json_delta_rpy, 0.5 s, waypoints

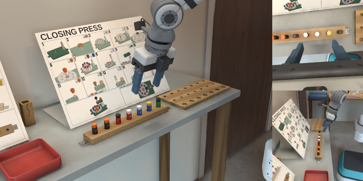R 413 397 117, 33 8 -94, 22 -98 -1, 70. Camera -276 777 424, 83 -42 -38, -46 -89 -3

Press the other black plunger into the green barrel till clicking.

{"done": true}
